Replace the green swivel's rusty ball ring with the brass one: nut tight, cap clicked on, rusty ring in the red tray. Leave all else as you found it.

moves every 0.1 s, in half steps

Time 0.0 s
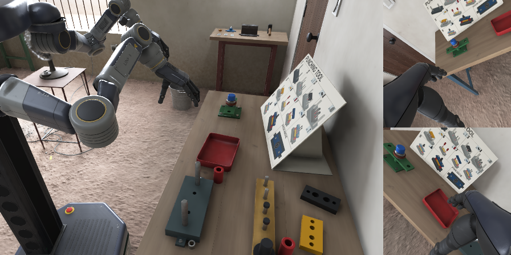C533 R490597447500600500600500502096t515488623i521606624m504606625r487607622l472604602e448572373 L459588527500600500400500498096t515512623i521394624m504394625r487393622l472396602e383584563

R496498498 L496498498
B502502501
B508508503
R500500500 L500500500 B517516506
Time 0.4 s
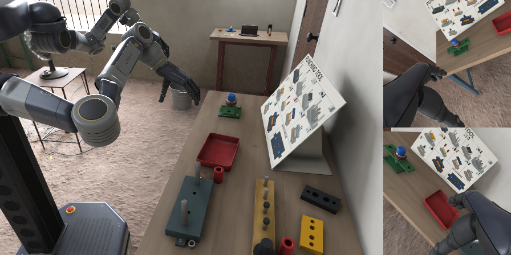C533 R492596449500600500600500503096t515488623i521606624m504606625r487607622l472604602e450572375 L460587529500600500400500497096t515512623i521394624m504394625r487393622l472396602e383584565

B525525509
B532532512
B538537514
B542541515
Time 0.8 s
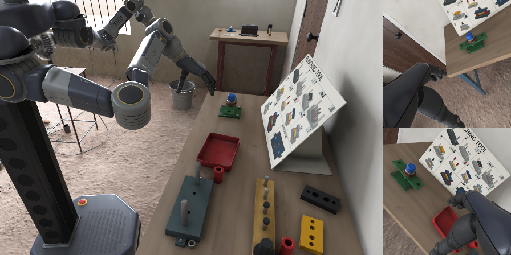C533 R507597470500600500600500507096t515488623i521606624m504606625r487607622l472604602e465572392 L472588549500600500400500493096t515512623i521394624m504394625r487393622l472396602e392584579

L496498498 B544544516
B545545516
B545545516
B543543516
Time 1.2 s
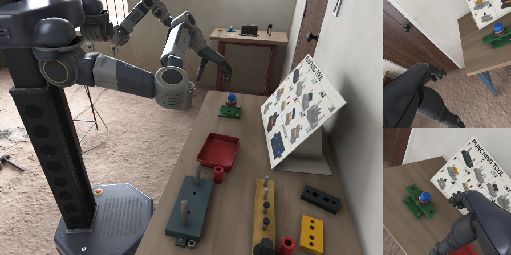C533 R524597499500600500599500511096t515488623i521606624m504606625r487607622l472604602e487572418 L486588575500600500401500488096t515512623i521394624m504394625r487393622l472396602e405584601

B540540515
B536535513
B530529511
B522522509
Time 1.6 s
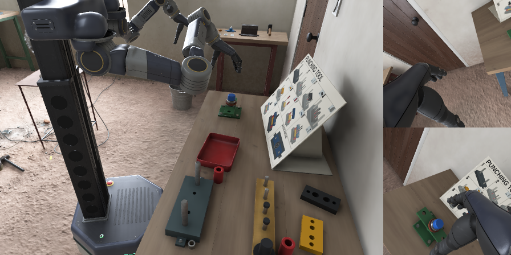C533 R537597521500600500599500515096t515488623i521606624m504606625r487607622l472604602e503572440 L495588596500600499401500484096t515512623i521394624m504394625r487393622l472396602e413584620

B514514506
B507506502
hold
hold
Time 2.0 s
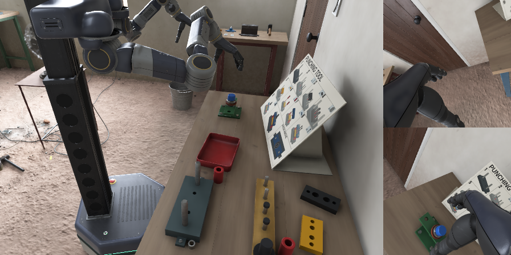C533 R538597524500600500599500516096t515488623i521606624m504606625r487607622l472604602e507572445 L496588598500600500401500484096t515512623i521394624m504394625r487393622l472396602e416584624

hold
hold
hold
hold
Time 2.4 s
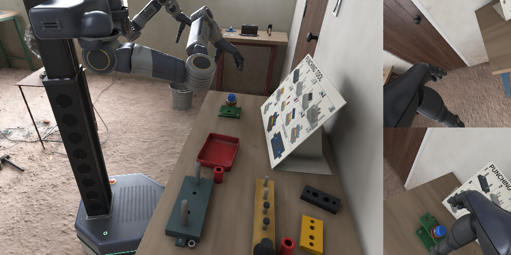C533 R538597524500600500599500516096t515488623i521606624m504606625r487607622l472604602e507572445 L496588599500600500401500484096t515512623i521394624m504394625r487393622l472396602e415584624

hold
hold
hold
Ri498500500m500487500r500495501
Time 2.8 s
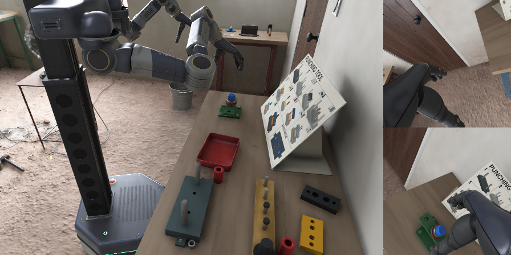C533 R538597524500600500599500516096t515488623i521606624m504606625r487607622l472604602e507572445 L496588598500600500401500484096t515512623i521394624m504394625r487393622l472396602e415584624

Ri496500500m500461491r500472499l501485506
Ri495500500m501444468r501440477l505454502
Rm502455454r502443452l507438477
Ri498500500m502479461r505469448l506455454
